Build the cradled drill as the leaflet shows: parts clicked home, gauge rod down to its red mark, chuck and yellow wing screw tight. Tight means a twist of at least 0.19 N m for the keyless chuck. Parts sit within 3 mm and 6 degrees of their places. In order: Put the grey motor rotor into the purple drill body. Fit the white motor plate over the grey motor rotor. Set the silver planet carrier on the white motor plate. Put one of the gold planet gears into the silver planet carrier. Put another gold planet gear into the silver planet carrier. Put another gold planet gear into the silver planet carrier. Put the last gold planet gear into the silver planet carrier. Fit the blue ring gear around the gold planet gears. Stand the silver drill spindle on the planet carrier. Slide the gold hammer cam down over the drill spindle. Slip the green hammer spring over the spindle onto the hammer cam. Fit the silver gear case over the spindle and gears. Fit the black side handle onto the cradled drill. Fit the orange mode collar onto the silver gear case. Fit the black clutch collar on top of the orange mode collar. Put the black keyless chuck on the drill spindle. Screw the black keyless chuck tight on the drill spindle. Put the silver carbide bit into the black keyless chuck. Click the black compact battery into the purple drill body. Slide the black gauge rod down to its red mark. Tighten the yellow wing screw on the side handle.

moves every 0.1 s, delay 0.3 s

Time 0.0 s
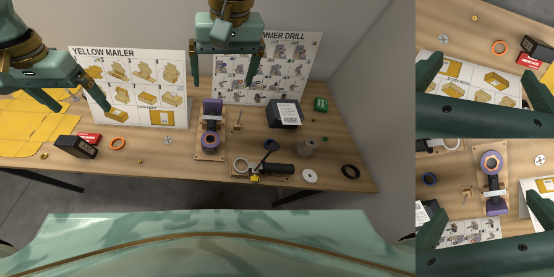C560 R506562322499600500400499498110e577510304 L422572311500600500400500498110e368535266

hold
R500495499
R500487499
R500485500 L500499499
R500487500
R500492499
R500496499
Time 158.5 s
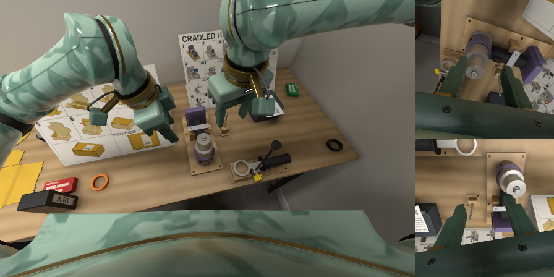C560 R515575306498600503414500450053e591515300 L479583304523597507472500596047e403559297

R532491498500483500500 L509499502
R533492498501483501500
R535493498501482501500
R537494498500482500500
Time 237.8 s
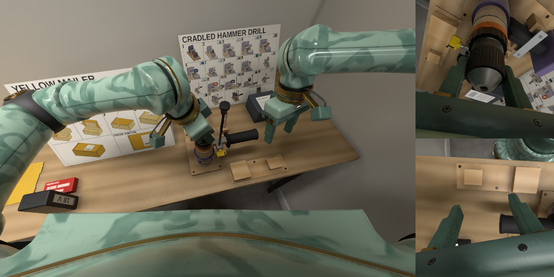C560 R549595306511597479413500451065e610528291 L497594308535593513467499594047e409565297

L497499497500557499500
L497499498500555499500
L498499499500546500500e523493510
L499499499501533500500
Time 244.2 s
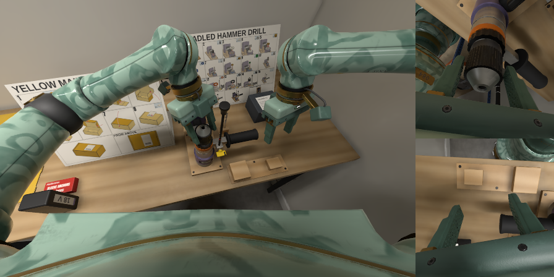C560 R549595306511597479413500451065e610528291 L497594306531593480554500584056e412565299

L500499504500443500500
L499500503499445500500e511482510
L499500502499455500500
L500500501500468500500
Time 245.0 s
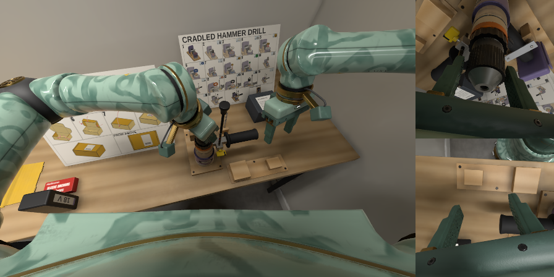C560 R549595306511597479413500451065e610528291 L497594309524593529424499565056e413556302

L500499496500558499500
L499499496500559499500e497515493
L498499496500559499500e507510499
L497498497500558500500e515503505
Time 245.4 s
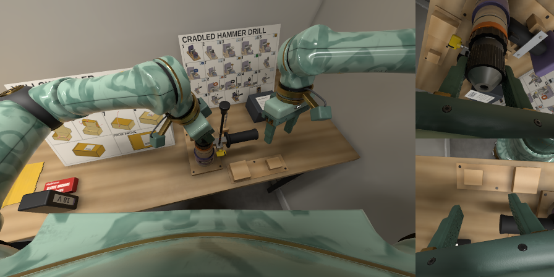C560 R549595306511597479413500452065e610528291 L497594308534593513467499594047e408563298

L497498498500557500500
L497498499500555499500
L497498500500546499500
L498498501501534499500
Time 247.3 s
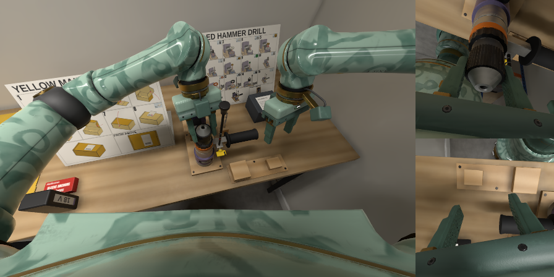C560 R549595306511597479413500451065e610528291 L496594305515592465592500539047e422563303

L501499502500466500500
L501500502500450500500e475507489
L501499503500443500500
L501499503500442500500e479501492
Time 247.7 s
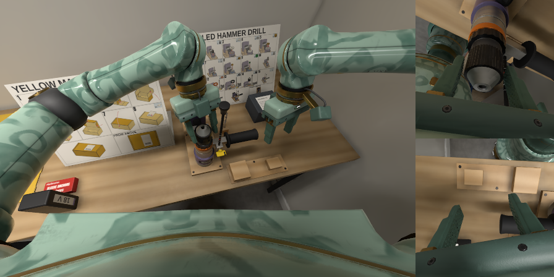C560 R549595306511597479413500451065e610528291 L496594306521593469583500556056e420563302

L501500503500442500500
L501500503499443500500e494492501
L500500503499443500500
L500500503500445500500e512482511
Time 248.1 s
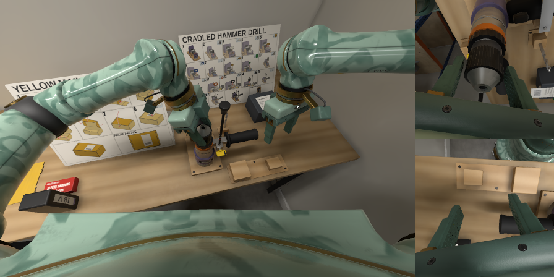C560 R549595306511597479413500452065e610528291 L497594307537593500502499600056e408563298

L500499502500454500500
L499499502499468500500
L499500501499488500500
L500500499500510500487
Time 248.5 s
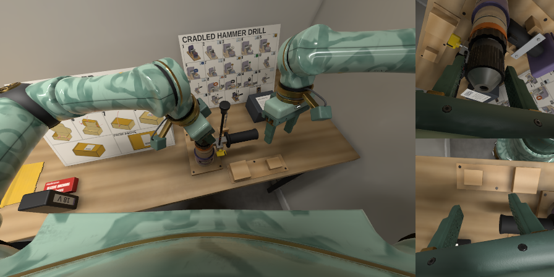C560 R549595306511597479413500451065e610528291 L497593309527593527431499573056e412556302

L500499497500533500500e487518489
L500499496500550500500
L500499496500557500500
L499499496500559499500e498515494
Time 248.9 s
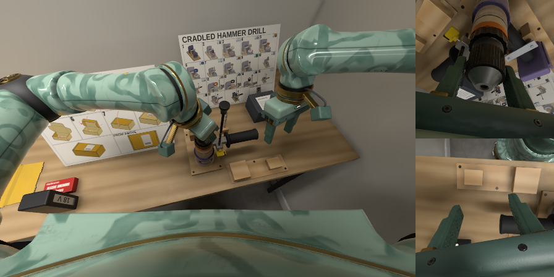C560 R549595306511597479413500451065e610528291 L497593309527593526432499574047e412555302

L498499496500559499500e507511499
L497499497500559499500e515504504
L497499498500558499500
L497499498500555499500
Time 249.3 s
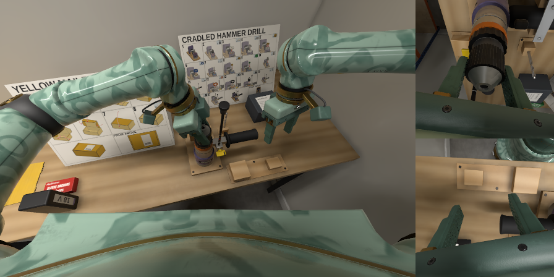C560 R549595306511597479413500452065e610528291 L497594307536593493521499598047e409564298

L497499499500545500500e523494510
L498499500500533500500
L499499500500512499500
L500499501501491500510
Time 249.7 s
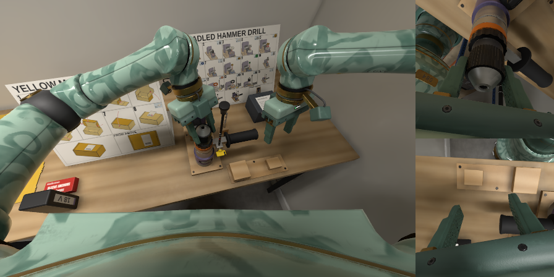C560 R549595306511597480413500451065e610528291 L496594305522593470580500560047e416563301

L501499502501468500509
L502499503500450500500e475508489
L502499503500443500500
L501499502500442500500e479501491
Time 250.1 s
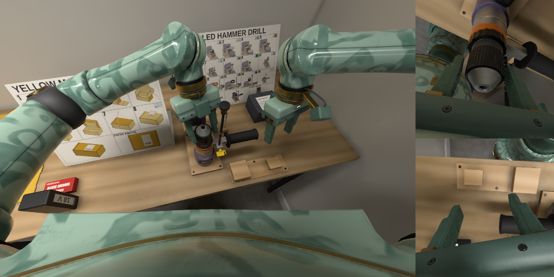C560 R549595306511597479413500451065e610528291 L496594306523593471578500562057e417562301

L501500503500442500500
L501501503499442500500e493492501
L500500503499442500500
L499499503500445500500e511481511
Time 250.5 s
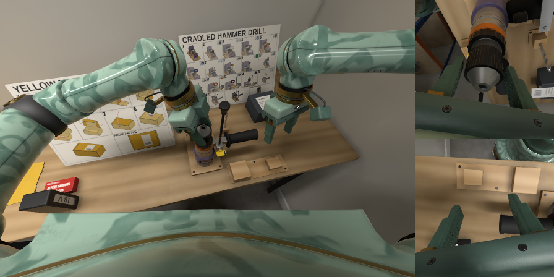C560 R549595306511597479413500452065e610528291 L497594307537593500503499600056e408563298

L499499503500455500500
L499500501500468500500
L500500500500488500500
L500499499500509500487
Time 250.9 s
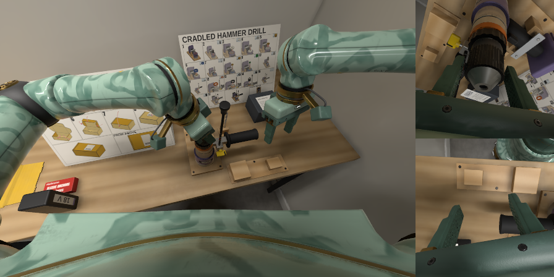C560 R549595306511597479413500451065e610528291 L497593309527593526431499573056e411556302

L500499498499533500500e486518490
L501499496499550500500
L500500496500557499500
L499499496500559499500e497515493
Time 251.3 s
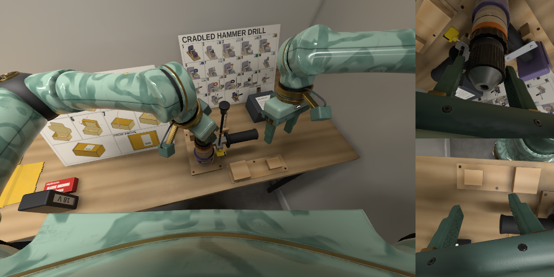C560 R549595306511597479413500451065e610528291 L497593308529593523439499579046e410557301

L498499496500559499500e507511498
L498499497500558499500e515504504
L497499497500558499500
L497499498500555500500
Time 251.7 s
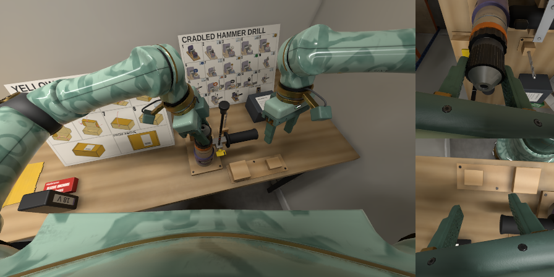C560 R549595306511597480413500451065e610528291 L497594307537593497510499599047e408562298

L497499499501546500500e524495510
L498499500501534500500
L499499501500519499500
hold
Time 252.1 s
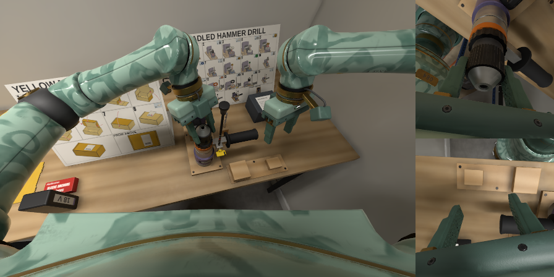C560 R549595306511597479413500451065e610528291 L496594305522593470580500560047e416562301

L500499501
hold
L500499501501499500510
L500499501501493500500
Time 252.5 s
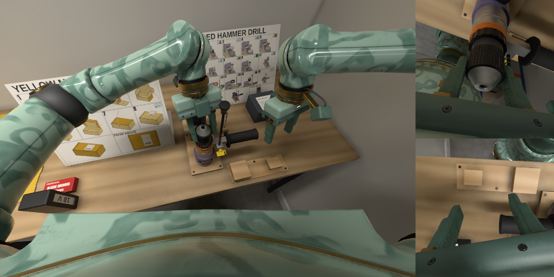C560 R549595306511597480413500451065e610528291 L496594305515593465592500539047e421561303

L501499502500484500500
L501500501500466500500
L501500502500450500500e475508489
L501499502500443500500
L502500502500442500500
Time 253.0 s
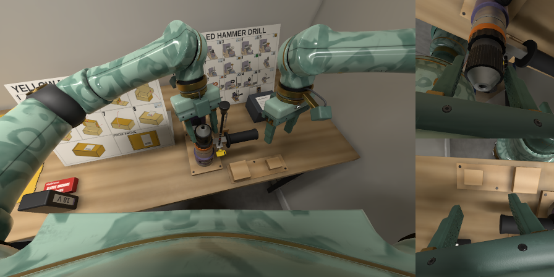C560 R549595306511597479413500452065e610528291 L496593306521593469583500555057e417562302

L502500503500442500500e486496495
L501499504499442500500
L500500503499443500500e503487506
L499500503500445500500
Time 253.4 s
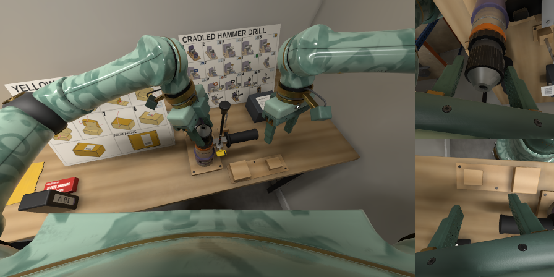C560 R549595306511597479413500452065e610528291 L497594307537593496514499599057e408562298

L499500502500454500500
L499499502500467500500
L500499500500488500500
L500499499499510500486e496509496
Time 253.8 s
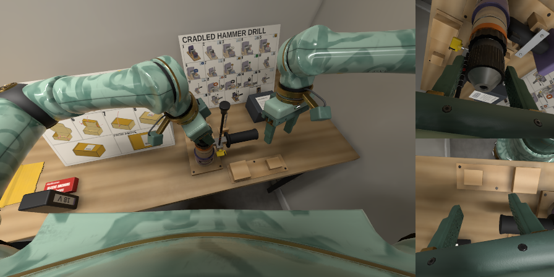C560 R549595306511597479413500452065e610528291 L497594308530593522443499582057e410557301

L500500497499533500500
L501500496500550500500
L500500496500558500500
L499500496500559499500e497516493
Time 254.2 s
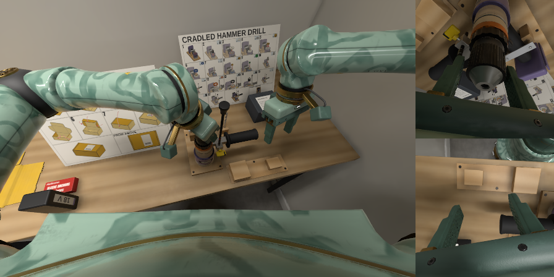C560 R549595306511597479413500451065e610528291 L497594309527593526432499573047e410556301

L498499496500559499500e506512498
L497499497500559499500e515505504
L498499497500558500500
L498499497500557500500
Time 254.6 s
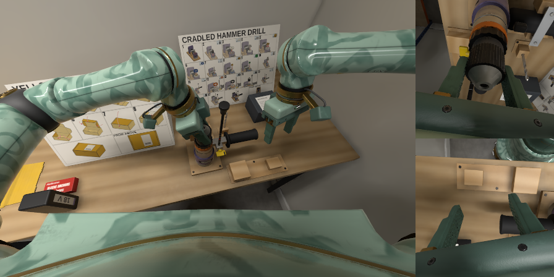C560 R549595306511597480413500451065e610528292 L497594307537593497509500600047e409563298

L498499498500548499506
L501500500500484500500e493502497
hold
hold
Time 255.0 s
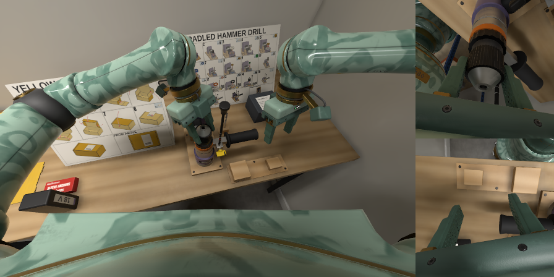C560 R549595306511597479413500451065e610528291 L496594306523593470580500561047e418561302

hold
hold
L500500500500500500500
hold
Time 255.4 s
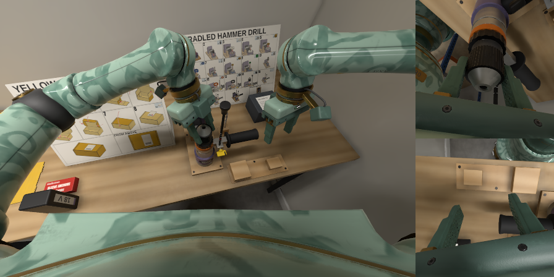C560 R549595306511597479413500452065e610528291 L497594306529593477564499577047e414562300

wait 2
L501499499499500500510
L501499499499498500509
L501500500499492500500
L500500500499486500500
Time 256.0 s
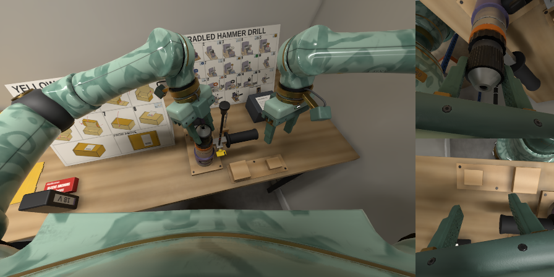C560 R549595306511597479413500451065e610528291 L496594306529593477564499577049e414562301

L500499500500482500500
L500499500500482500500
L500500501500482500500
L501500501500484500487
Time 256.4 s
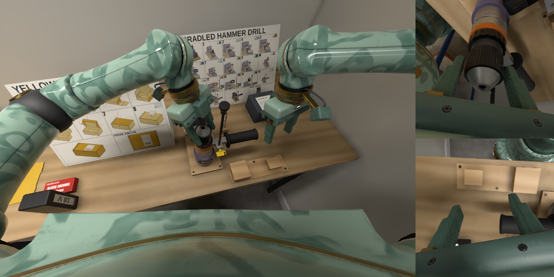C560 R549595306511597479413500451065e610528291 L497594306532593480552501585056e411562300

L501500500500490500500
hold
L500500500500503501500
L500500499500508501500
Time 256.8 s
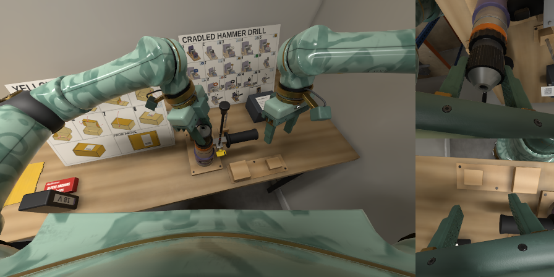C560 R549595306511597479413500452065e610528291 L497594307536593489530500596046e409562299

L500499499500510500500
L500499499499510500500
L500499499499510500500
L500499499499510500500
